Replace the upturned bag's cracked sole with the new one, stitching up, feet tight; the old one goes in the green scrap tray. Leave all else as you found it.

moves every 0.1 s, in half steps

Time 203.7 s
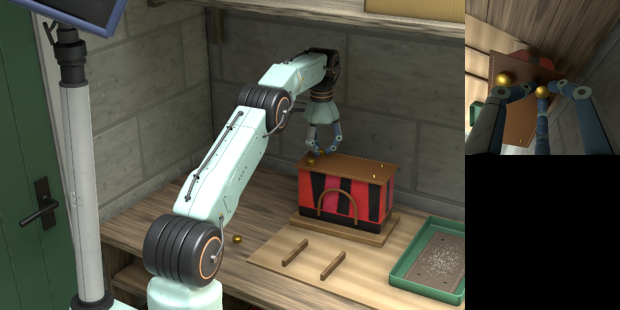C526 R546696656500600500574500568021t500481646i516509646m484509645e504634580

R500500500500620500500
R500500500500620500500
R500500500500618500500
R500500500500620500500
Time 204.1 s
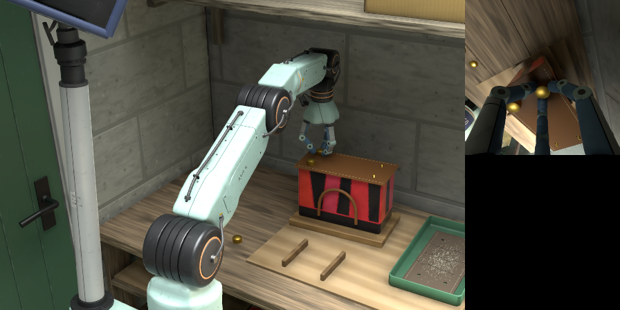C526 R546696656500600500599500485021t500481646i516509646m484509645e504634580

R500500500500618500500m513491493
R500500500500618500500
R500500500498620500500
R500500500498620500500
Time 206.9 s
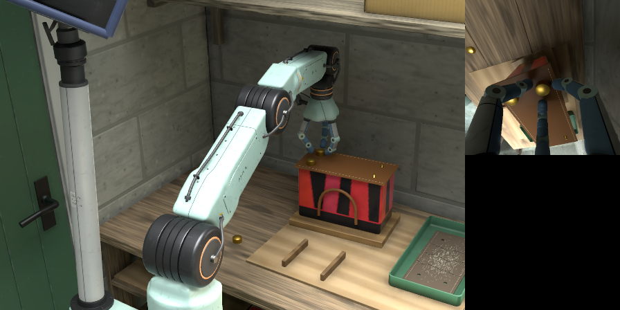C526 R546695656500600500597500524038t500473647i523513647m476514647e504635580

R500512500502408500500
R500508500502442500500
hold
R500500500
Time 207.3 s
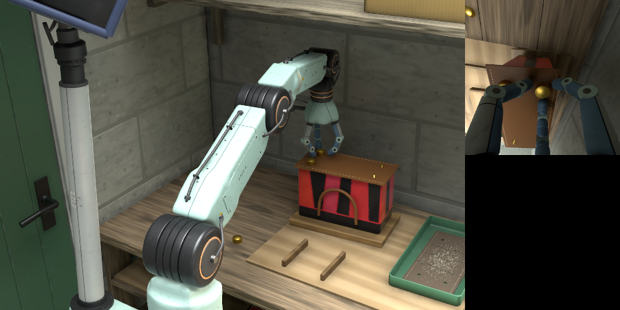C526 R546696656500600500583500556038t500473647i523513647m476514647e503634580

hold
Rt500506500i495497500m505497500
Ri490495500m510494500
Rt500506500
R500500500500502500500t500506500i495497500m505497500
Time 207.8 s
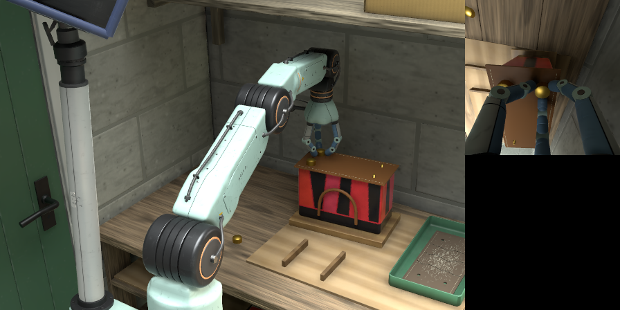C526 R546696656500600500583500556024t500479647i517510648m483510648e503634580

R500500500498506500500t500502499i498499498m503498498
R500500500498520500500t500507497i491495495m509495495
R500500500500534500500t500511494i485492491m515491491
R500500500500558500500t500513493i483491490m517490490
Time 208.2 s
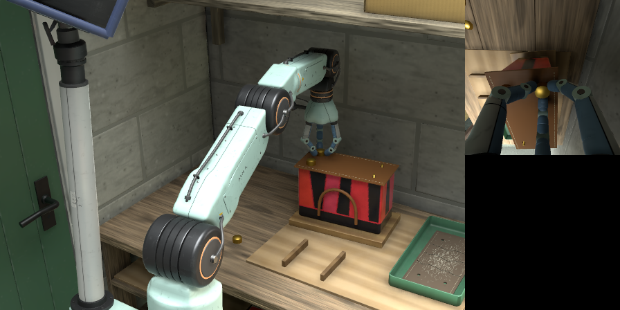C526 R546696656500600500592500539021t500481646i517507646m485511646e504634580

R500500500500580500500i483493491
R500500500500590500500i481495491m513488491
R500500500500592500500t500512495i480498491m510485492
R500500500500592500500i479501491m509482492
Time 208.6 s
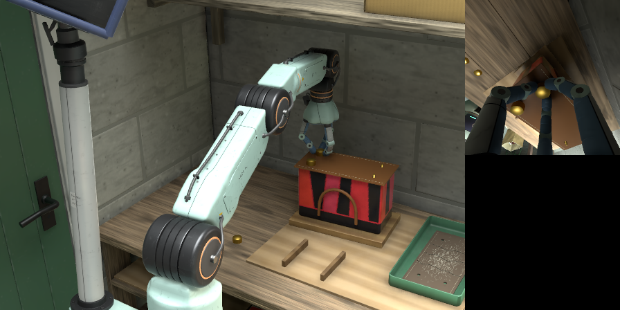C526 R546696656500600500597500474020t500482645i518501645m490516645e504634580

R500500500500592500500i479504492m507479492
R500500498500594500500i479507493m505476492
R500500498500588500500i480509493m504475492
R498498498498556500500
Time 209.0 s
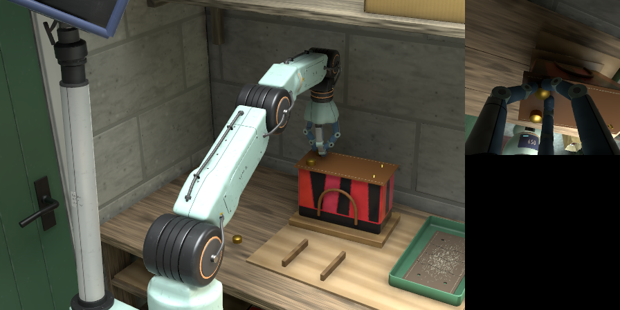C526 R546696657500600500563500422018t500482646i515499644m492518644e504634580

R498498496t501511494i483512495
R497500496500504500500
hold
hold
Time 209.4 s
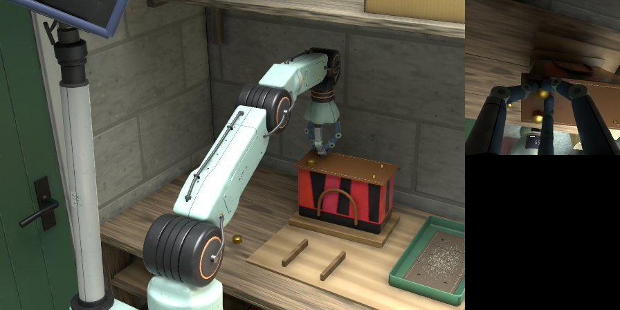C526 R546696657500600500560500420018t500482645i514499643m493518644e504634580

Rt501509496i489506497m504482495
Rt500503499i497502500m502495499
Rt500499500i501501500m499500500
R496498498t500497500i502502500m496501500
Rt500495500i503504500m493501501
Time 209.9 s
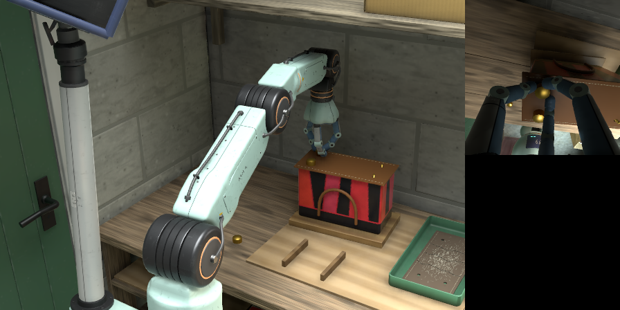C526 R546696656500600500560500420023t500480646i518498644m493520644e504634580

Rt500492500i508509501m488502501
Rt500494501i509511502m486496502
Rt500497501i506515503m489495502
Ri501509502m494495501
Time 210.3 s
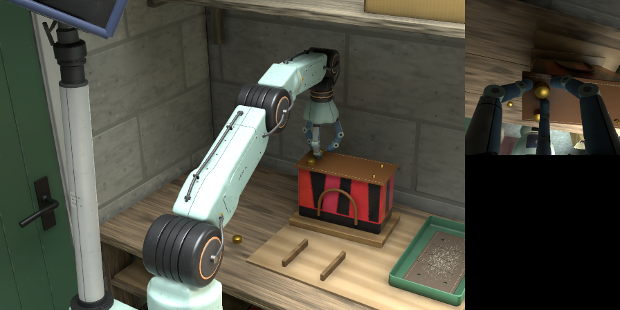C526 R546696656500600500560500420038t500473647i525511646m478516646e504634580

R500498500i498505501m498497500
R500494500m499498500
R500482500502496498500
R496472498506488497500
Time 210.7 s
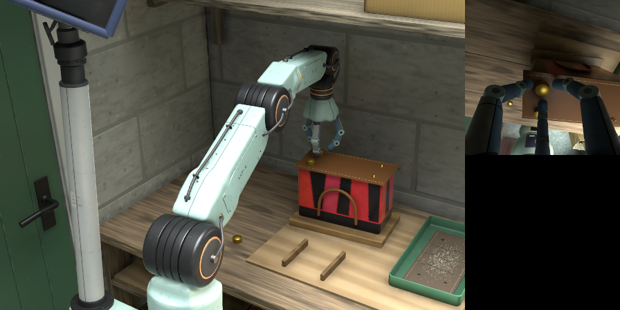C526 R546693656501600501562501421038t500473647i524514646m477514646e503633580

R475462491513470493500
R450458482518452488500
R421470472522438483500
R401490466523430479500
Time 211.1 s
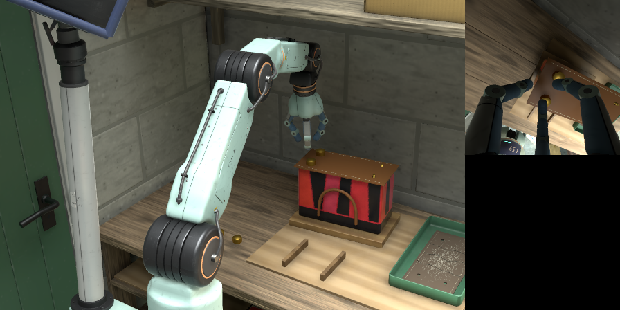C526 R533687653508598517587502450038t500473647i523514646m477513646e494610568

R394510461519424476500
R396526461511420473500
R403546466501420476500
R407560471492420479500
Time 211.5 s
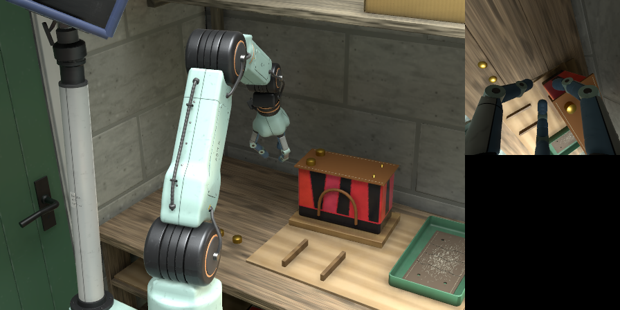C526 R511693645512595529599486507037t500473647i523513646m477513646e481595554

R417574474484422482500
R422578477482424486500
R424582477479424489500
R424582477481426490500
